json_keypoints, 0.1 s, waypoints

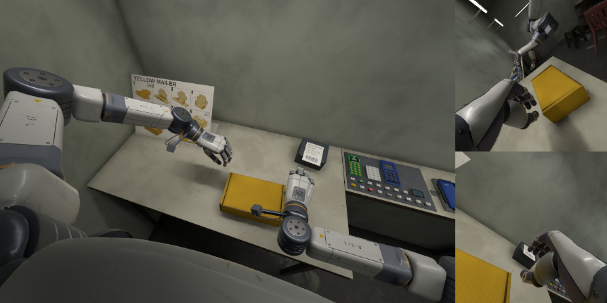R 472 -96 1009, 61 -5 -79, 79 -5 61, 43, tips 15 17 124, 21 75 125, 4 76 126, -13 76 122, -27 79 109. L 479 163 1005, -1 -32 -95, 3 95 -32, 10, tips 15 -35 124, 21 -59 125, 4 -59 125, -12 -60 122, -28 -62 110. Head 18 52. Camera 122 23 1565, 58 19 -79, 31 -95 0
{"right": {"points": [398.3, -91.0, 1104.0, 446.8, -94.9, 989.8, 496.6, -98.0, 1028.6], "thumb": [14.8, 17.5, 124.4], "index": [21.2, 74.9, 125.4], "middle": [3.8, 76.5, 125.7], "ring": [-12.5, 76.2, 121.9], "little": [-27.2, 78.9, 109.3]}, "left": {"points": [480.7, 201.1, 1118.9, 479.9, 177.0, 1000.4, 479.0, 148.8, 1009.9], "thumb": [15.1, -34.6, 124.2], "index": [20.9, -59.4, 125.0], "middle": [4.1, -59.3, 124.9], "ring": [-12.4, -59.9, 121.7], "little": [-27.6, -62.3, 109.5]}, "head": [0.315, 0.909]}

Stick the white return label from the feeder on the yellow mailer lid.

{"right": {"points": [426.8, -99.5, 1098.9, 484.1, -105.6, 990.2, 524.9, -109.5, 1025.4], "thumb": [14.8, 23.2, 124.4], "index": [21.2, 71.0, 125.4], "middle": [3.8, 72.6, 125.7], "ring": [-12.5, 72.4, 121.8], "little": [-27.2, 74.5, 109.4]}, "left": {"points": [465.8, 194.0, 1117.8, 465.9, 167.8, 999.7, 465.8, 139.7, 1009.7], "thumb": [15.1, -34.5, 124.2], "index": [21.5, -59.9, 125.3], "middle": [4.1, -59.5, 124.9], "little": [-27.6, -61.9, 109.5]}}
